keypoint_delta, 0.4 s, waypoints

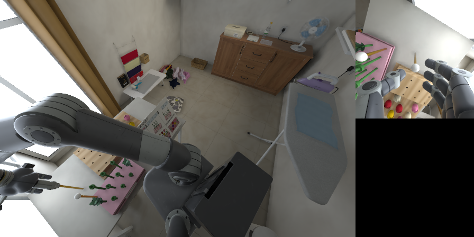R -627 655 63, 1 100 0, -99 1 12, 42, tips 0 -34 176, 30 31 178, 0 31 178, -30 31 178. Base. Camera 1695, 0 82 57, 100 0 0

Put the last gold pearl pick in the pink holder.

R497514501503500500494499502t500501500i500500500m500500500r500499500 B500500500
